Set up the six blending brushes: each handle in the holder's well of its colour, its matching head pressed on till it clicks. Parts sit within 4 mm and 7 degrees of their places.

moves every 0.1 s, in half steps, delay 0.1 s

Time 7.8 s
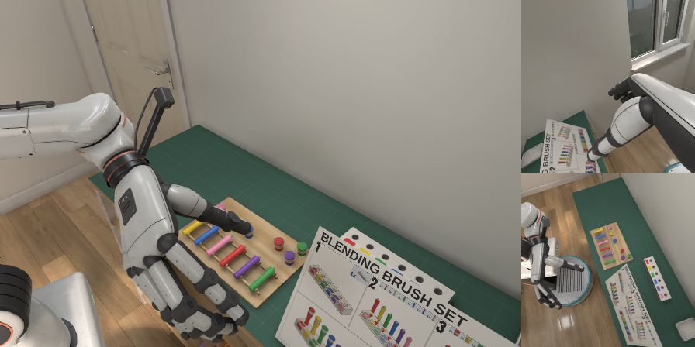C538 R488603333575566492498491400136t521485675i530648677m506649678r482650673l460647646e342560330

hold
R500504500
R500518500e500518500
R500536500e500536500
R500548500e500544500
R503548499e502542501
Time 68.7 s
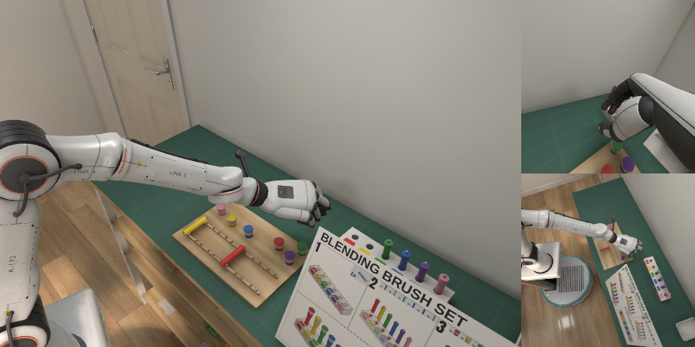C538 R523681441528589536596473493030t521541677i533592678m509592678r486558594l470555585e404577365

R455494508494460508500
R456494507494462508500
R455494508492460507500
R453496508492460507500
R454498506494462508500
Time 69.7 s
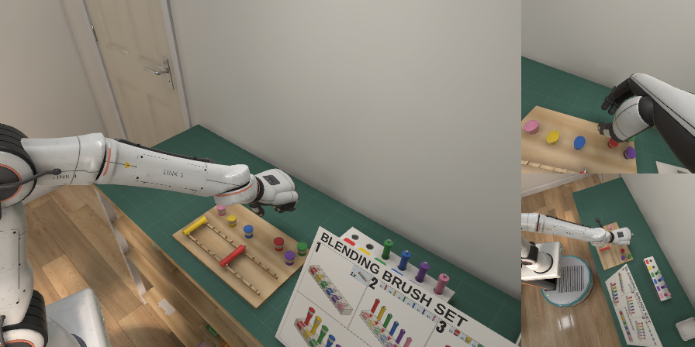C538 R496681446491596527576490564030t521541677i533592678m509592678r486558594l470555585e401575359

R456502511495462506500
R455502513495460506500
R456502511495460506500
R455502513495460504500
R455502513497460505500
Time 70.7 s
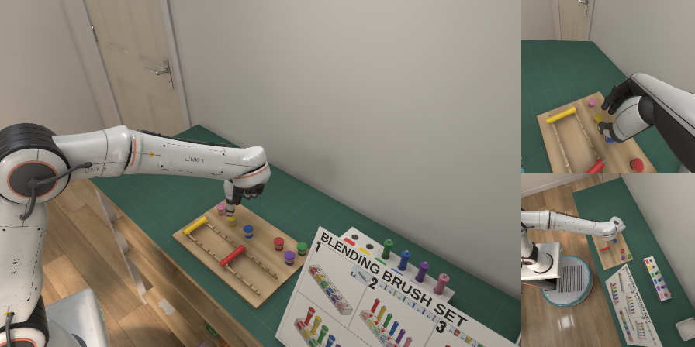C538 R469683451473596500507502600030t521541677i533592678m509592678r486558594l470555585e410580367

R456506511500460504500
R456506511498460504500
R456506511498462504500
R456508511500462504500
R460508509501460503500
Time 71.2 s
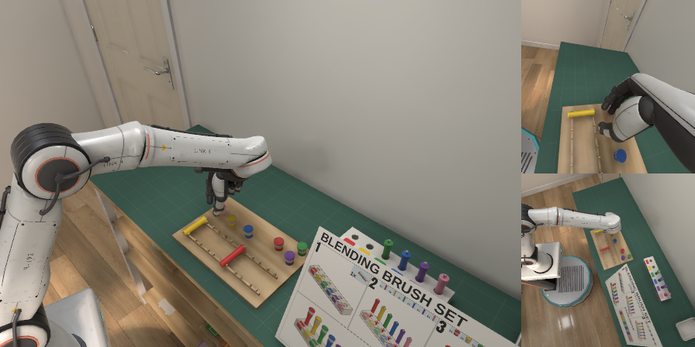C538 R456685454473596488469503595030t521541677i533592678m509592678r486558594l470555585e413584374

R461510507501460503500
R463510506500464504500
R469510504500468504500
R472512501501470503500
R477514502501476503500
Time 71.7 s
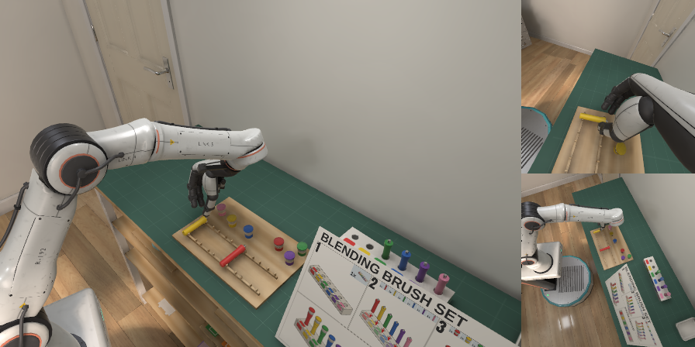C538 R448688455477595480440502580030t521541677i533592678m509592678r486558594l470555585e415588380

R482516500501484503500
R489520499501490503500
R495518497501494503500
R497508496500498500500
hold
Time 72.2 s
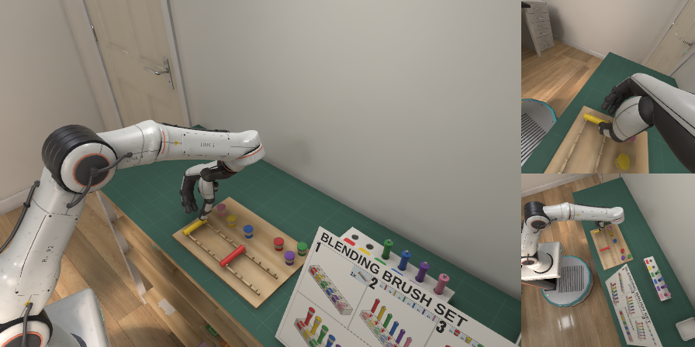C538 R444693455478595477428500570030t521541677i533592678m509592678r486558594l470555585e417591384

hold
hold
R500514496
R498530495
R498540495
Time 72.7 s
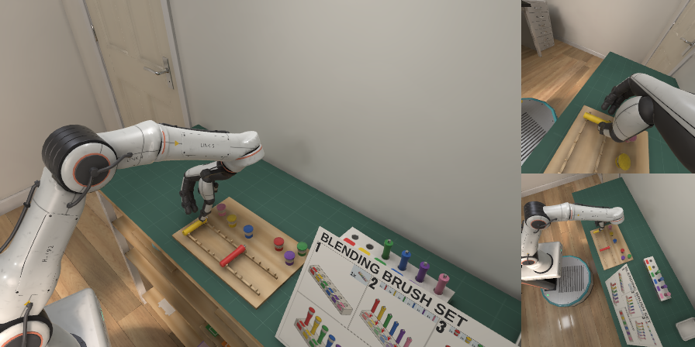C538 R443694455479595477428501570030t521541677i533592678m509592678r486558594l470555585e417591385

R498538495502500501500t501502500i500498500m500498500
R498530495t501505499m500499500l500500499
R497520496t500502500m500499500l500501500
Rl501500500
R499500497t500499500
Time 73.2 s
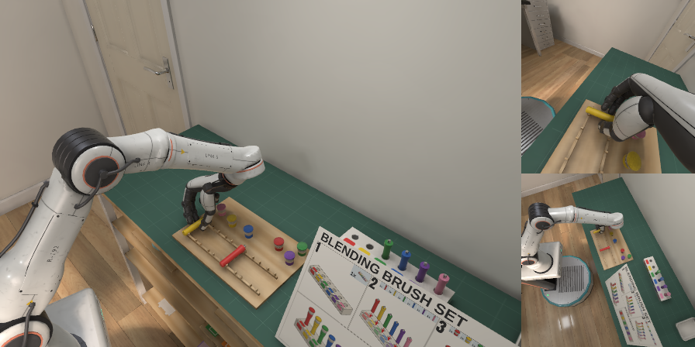C538 R443703454478595478429500570025t522544676i533590678m509591678r486558594l470555584e419594386

hold
Rt500505500i500495500m500496500
hold
Ri500495500m500496500
Rt500505500i500495500m500495500
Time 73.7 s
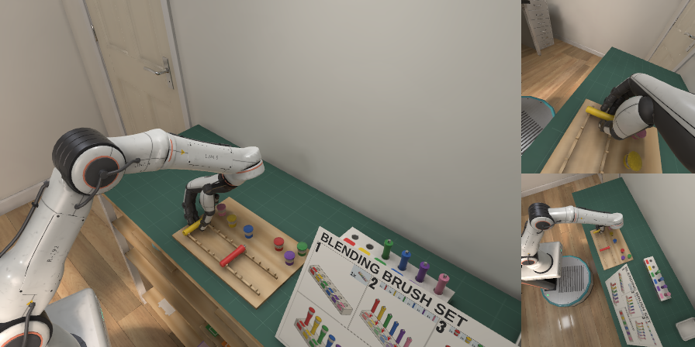C538 R443704454478595478429500570018t521547677i533586678m509587678r486557594l470555585e419594386

Ri500499500
Rt500500499i500499500m501500500
Rt501507497i499496498m500498498r500500498l500500498
Rt501514495i499492497m500494497r500500496l500500496
Rt502518494i499490496m499492496r500500496l501500496
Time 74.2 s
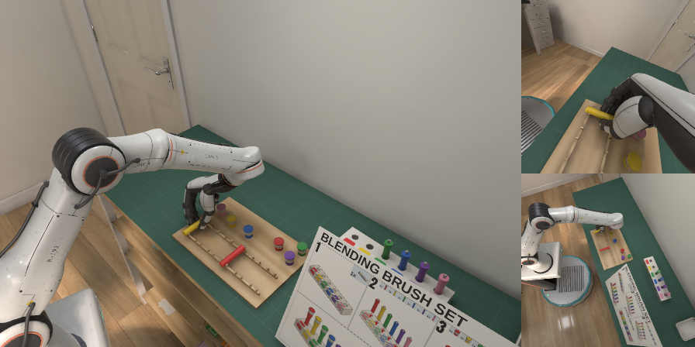C538 R443704454478595478429500570014t522550676i533585678m509585677r486557593l470555584e419594386

Rm499492497r500500496l501501496
Rt502517495i498490497r500500496l501501496
Rr500501496
Rr500501496l500501497
R499482497r500501496l500501497
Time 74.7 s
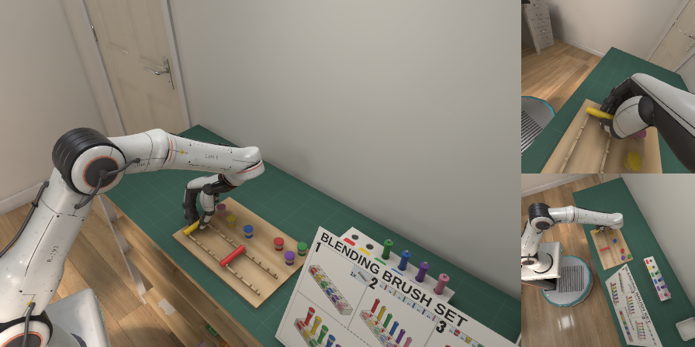C538 R443704454478595478429500570012t522551676i533584678m508585677r486558586l470556578e419594386

R501452498
R514434494502506492500r499501496l500501497
R537440490505514482500
R551456484507520477500
R557470482507520474500r500502498l500501499
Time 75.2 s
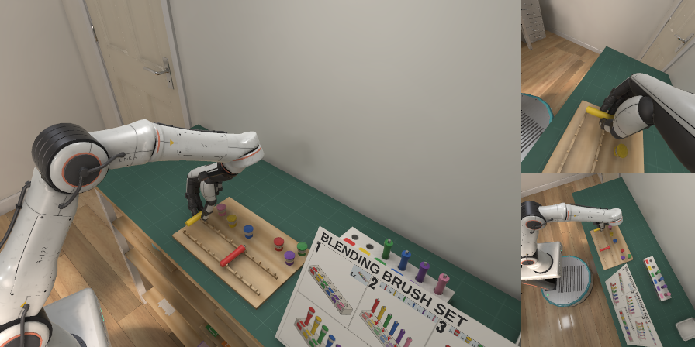C538 R449692453485597482434504575012t521551676i533584678m508584677r486559581l469558573e415588381

R559478481507520472500
R562480480508520471500
R562482480510520471500
R563482478511520470500
R563484478511518470500
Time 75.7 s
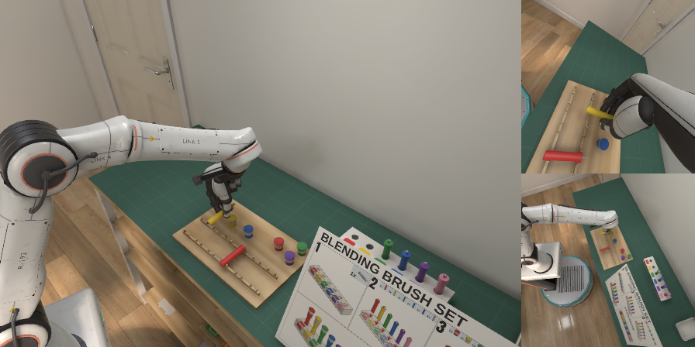C538 R467686449507599490452512587012t521551676i533584678m508584677r486560580l469559573e408580371

R563484478511518470500
R565488479511518470500
R564490481511520470500
R564492481513520471500
R565492482513520471500
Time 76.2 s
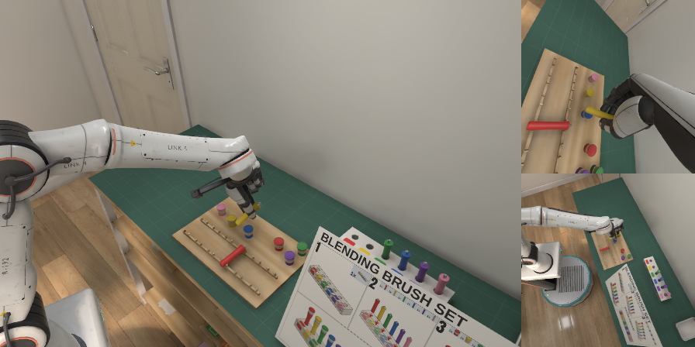C538 R486683445532595497473512595012t521551676i533584678m508584677r486560580l469559573e402576363

R567496483511520470500
R565496486508520471500
R564498485508522471500
R567498487507524470500
R567500487503524472500
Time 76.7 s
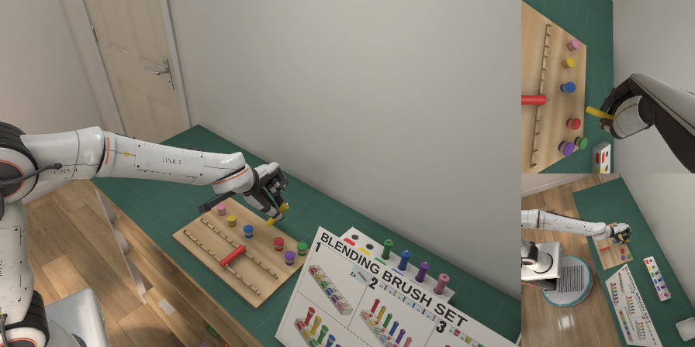C538 R508682440557582495498507600012t522551676i533584678m508584677r486560580l469559573e400575361

R568500490500524473500
R556500493500520478500
R531498496498512486500
R517496497498508490500
R513494502499506493500
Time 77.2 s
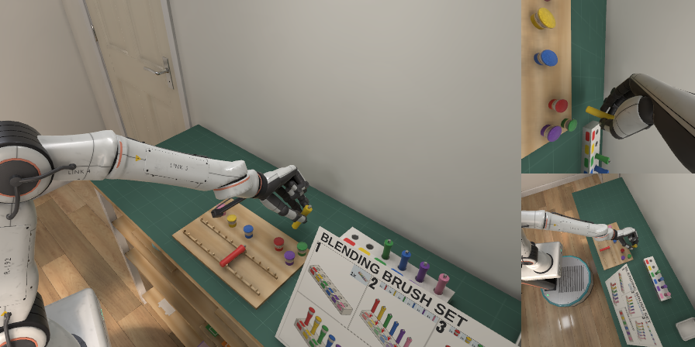C538 R521682438567573486514506599012t522551676i533584678m508584677r486560580l469559573e403577363

R514496503499504493500
R514498498498506495500
R513500493498506495500t501516495r500501499
R513500493497508496500
R513498496497506496500
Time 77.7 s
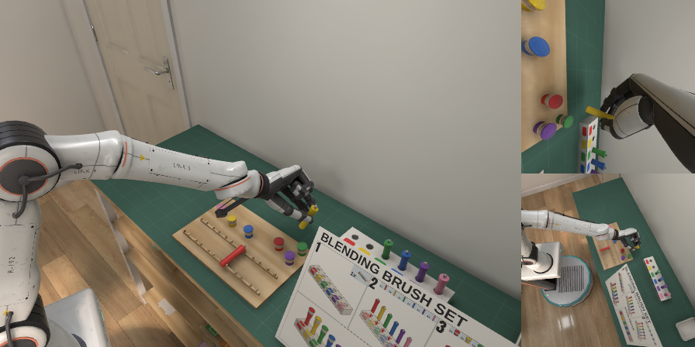C538 R526682437570569482519506598012t521551676i533584678m508584677r486561579l469559572e405578365

R522498496496510494500
R545498492493520487500
R564500490491526482500
R572498487489528481500
R574494486490528479500
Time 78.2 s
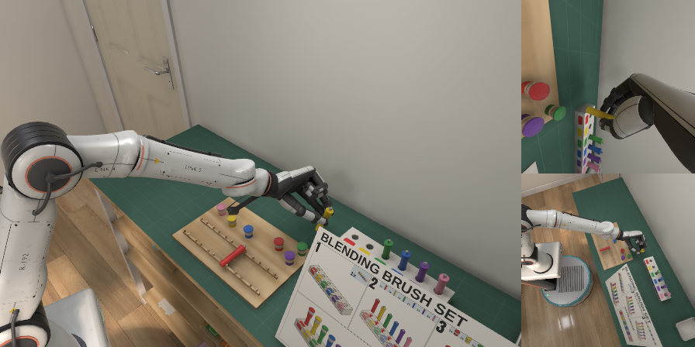C538 R540682434572558463539509592012t521551676i533584678m508584677r486561579l469559572e413583373

R572494487490528479500
R572494487491528478500
R572496487491528478500
R565496486494526477500
R556500486495524479500
